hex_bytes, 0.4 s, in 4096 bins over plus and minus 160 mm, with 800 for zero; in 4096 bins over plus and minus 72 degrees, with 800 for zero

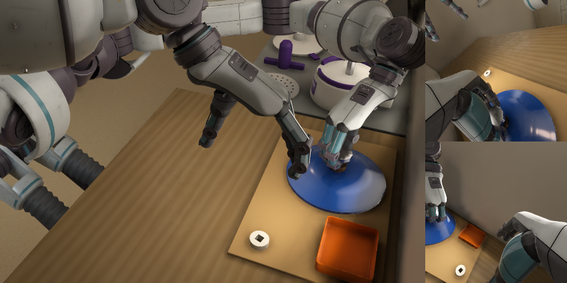R 55 408 475, 0 100 0, 93 0 -38, 119, tips 21 -14 152, 30 130 154, 6 130 155. L 271 590 680, 0 100 0, 74 0 67, 42, tips 22 -26 153, 30 -88 155, 6 -90 155. Base. Camera 676, 0 64 77, 100 1 0

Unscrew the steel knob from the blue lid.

8008008008008008000008008008008008008008008008008008017F97F67F77E4CCA81B6D07A97F58B77CE80A88E7DA800800800
